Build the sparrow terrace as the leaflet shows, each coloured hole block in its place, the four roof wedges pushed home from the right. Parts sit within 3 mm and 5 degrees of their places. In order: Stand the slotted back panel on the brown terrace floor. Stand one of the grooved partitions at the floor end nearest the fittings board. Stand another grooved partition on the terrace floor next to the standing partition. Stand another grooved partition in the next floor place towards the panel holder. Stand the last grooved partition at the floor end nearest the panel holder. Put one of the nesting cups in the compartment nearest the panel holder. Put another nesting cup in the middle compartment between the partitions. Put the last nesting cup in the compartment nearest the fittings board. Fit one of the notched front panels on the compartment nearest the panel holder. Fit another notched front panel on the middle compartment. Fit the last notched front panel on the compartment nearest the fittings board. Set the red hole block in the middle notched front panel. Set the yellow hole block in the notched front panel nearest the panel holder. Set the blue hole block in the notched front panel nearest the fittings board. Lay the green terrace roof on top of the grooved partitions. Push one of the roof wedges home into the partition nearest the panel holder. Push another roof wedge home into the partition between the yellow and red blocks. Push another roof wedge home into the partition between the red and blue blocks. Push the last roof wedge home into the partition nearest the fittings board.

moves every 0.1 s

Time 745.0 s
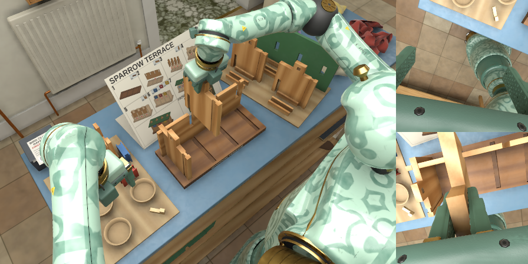C556 R499668399488598518579499561016e572620416 L450652308499600500568500574110e470616240

R500507498
hold
hold
hold
hold
R500501500
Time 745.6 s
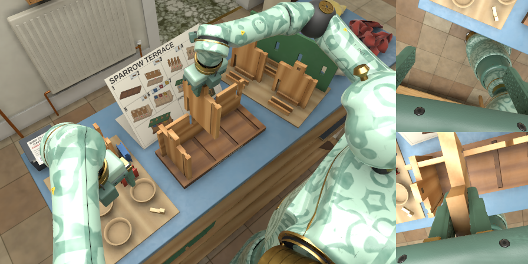C556 R498670399488598518579499561016e572621416 L450652308499600500568500574110e470616240

R500503500
R501503499
R501503499
R501503500
R500503500
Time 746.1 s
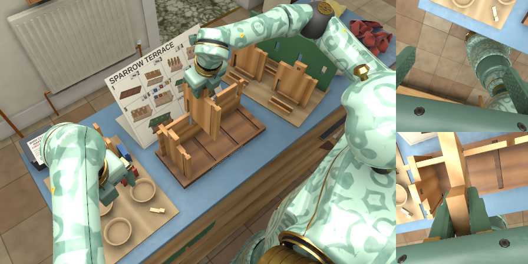C556 R498672399488598518579499561016e572622416 L450652308499600500568500574110e470616240

hold
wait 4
R501499499
hold
hold
hold
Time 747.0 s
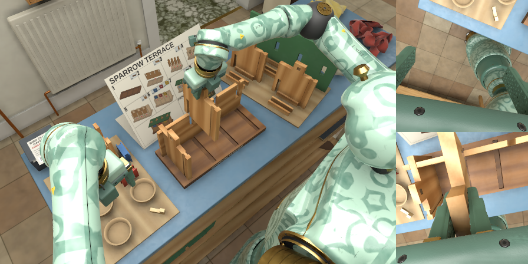C556 R498672399488598518579499561016e572623416 L450652308499600500568500574110e470616240

R501507499
R501516499
R501524500
R500527500
R501525500
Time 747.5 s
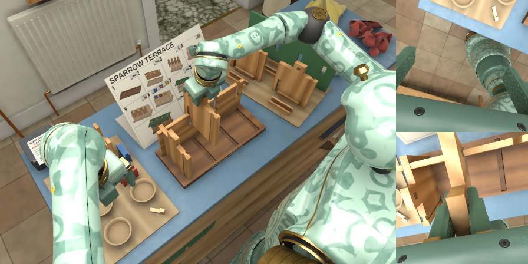C556 R498682398488598518579499561016e571628418 L450652308499600500568500574110e470616240

R501521500
R501515500
R501509499
R501506499
R500504500
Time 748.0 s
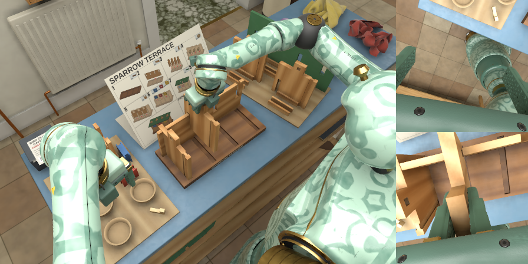C556 R498690398488598518579499561016e571633419 L450652308499600500568500574110e470616240

R500504500
R501503500
R501502500
hold
hold
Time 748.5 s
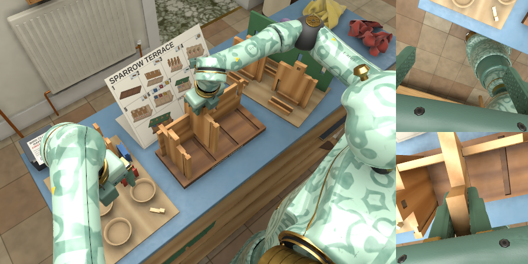C556 R498692399488598518579499561016e571634419 L450652308499600500568500574110e470616240

hold
R501508499
R501518499
R500525500499500500500
R500526500
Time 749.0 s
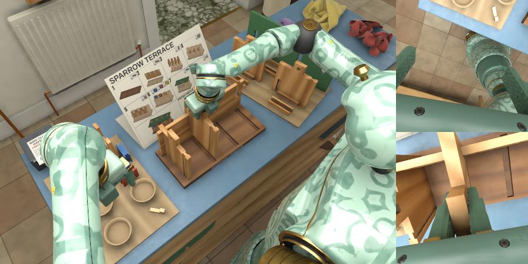C556 R498699399488598517579499561016e570639419 L450652308499600500568500574110e470616240

R500523500
R501517499
R501510499
R500506499
R500504500
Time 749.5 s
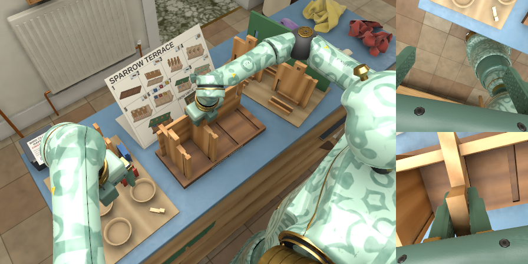C556 R498708399488598517579499561016e570644419 L450652308499600500568500574110e470616240

R501504499
R501504499
R500504499
R500502500
hold
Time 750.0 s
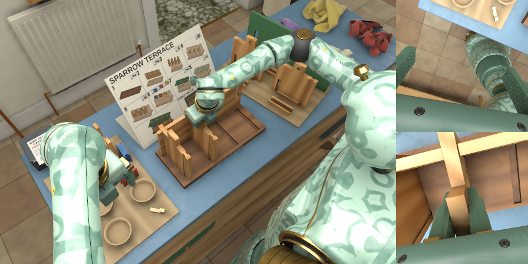C556 R498711399488598517579499561016e570645419 L450652308499600500568500574110e470616240

hold
R500499499500500500528
hold
hold
R501500500
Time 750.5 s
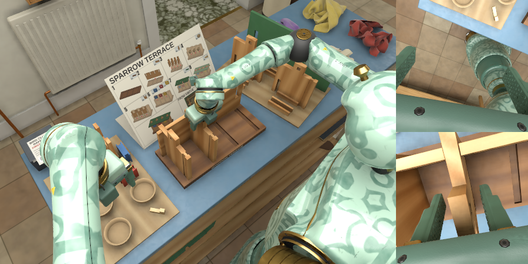C556 R498710398488598517579499561044e569645419 L450652308499600500568500574110e470616240

hold
hold
hold
hold
hold
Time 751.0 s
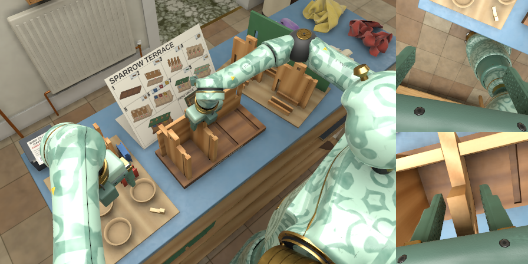C556 R498711398488598517579499561044e570646419 L450652308499600500568500574110e470616240

hold
hold
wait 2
R500489500
R501478500
R502467500
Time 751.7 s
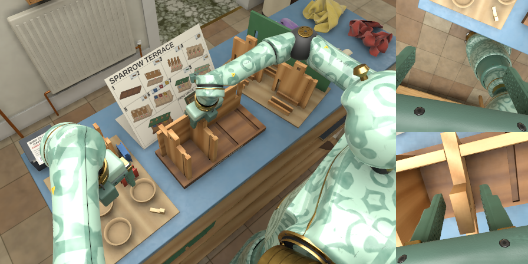C556 R498706399488598517579499561044e570643419 L450652308499600500568500574110e470616240

R505461502
R517464510499499499500
R531473519498498498500
R540485526498498498500
R545496529498498498500
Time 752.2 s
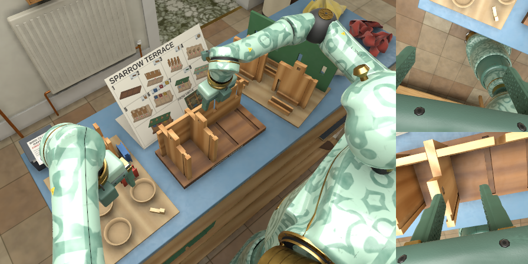C556 R510690405489598515578499563044e582633426 L450652308499600500568500574110e470616240

R546501529498497497500
R546501529498497497500
R546501529498498497500
R546501530498498497500
R547501530498497497500
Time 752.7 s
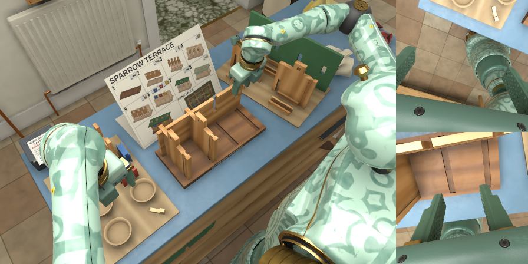C556 R534691421492599511575499566044e608634434 L450652308499600500568500574110e470616240

R547501529498497498500
R546501529498498498500
R545501530498498497500
R545501529498498497500
R546501529498498497500
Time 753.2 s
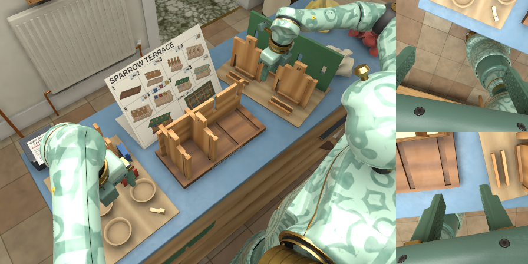C556 R559691436495600506571499570044e634636434 L450652308499600500568500574110e470616240

R546501529498497497500
R545500530498497498500
R544500529498498498500
R541501527498498497500
R535501523
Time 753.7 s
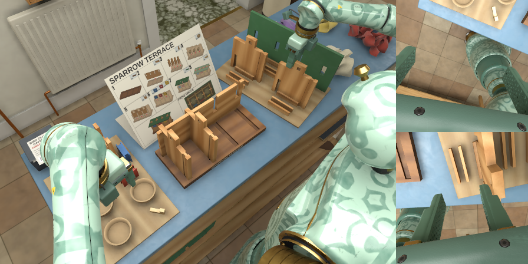C556 R583691451499600501568500573044e652640428 L450652308499600500568500574110e470616240

R529502519499499498500
R519506512
R509509506500499499500
R503507502
hold
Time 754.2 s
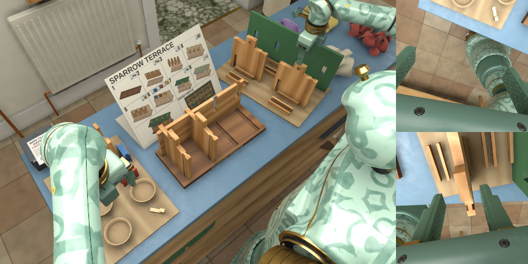C556 R592695457501600500567500575044e657642426 L450652308499600500568500574110e470616240

hold
hold
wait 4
R500508500
R500517500
R500523500
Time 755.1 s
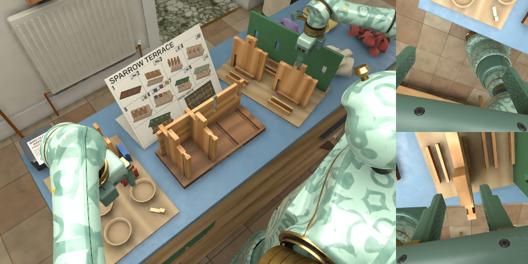C556 R592698457501600500567499575044e657643426 L450652308499600500568500574110e470616240

R500526500
R500526500
R500522500
R501516500
R501511500
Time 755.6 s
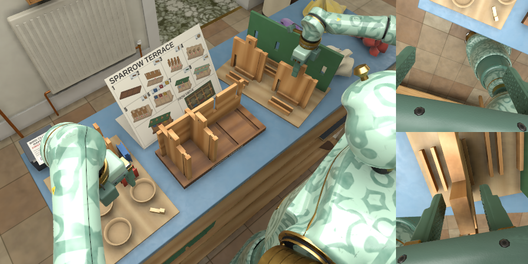C556 R592711457501600500567499575044e656645426 L450652308499600500568500574110e470616240

R501506500
hold
hold
R500500499500500500460
R500500499500500500460
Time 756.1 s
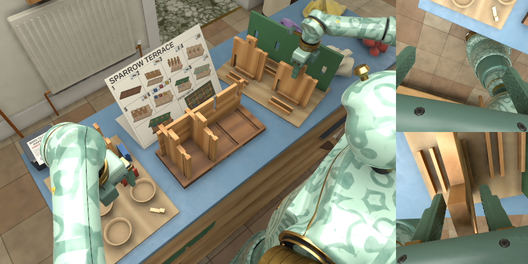C556 R593712457501600500567499575029e656645426 L450652308499600500568500574110e470616240

R500499500500500500471
R500499500
hold
hold
R500489499
R499479498
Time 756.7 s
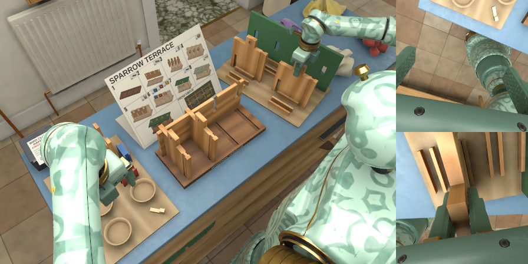C556 R592711457501600500567499575016e656645426 L450652308499600500568500574110e470616240

R492470494500501500500
R483464489
R475461485500502500500e485486507 Le500500500
R471461482500503500500e480483508
R470461480500503500500e477481508
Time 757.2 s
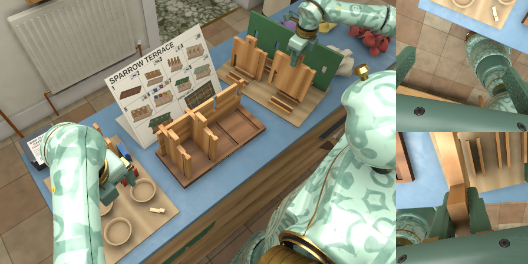C556 R582693451501600500569499572016e650639429 L450652308499600500568500574110e470616240

R470461480500502500500
R470461481500502500500
R469462481500503500500
R468464479500503501500
R466467478500503501500
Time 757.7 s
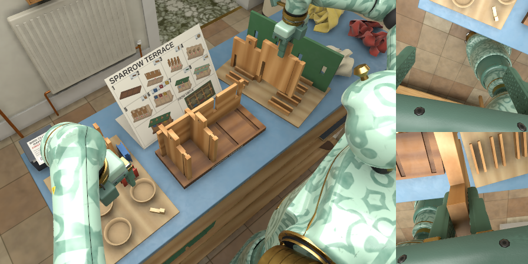C556 R565672441501600500573499569016e635629432 L450652308499600500568500574110e470616240

R464471477500503500500
R461476475500503500500
R459482473
R458489472500502501500
R457494472500503500500
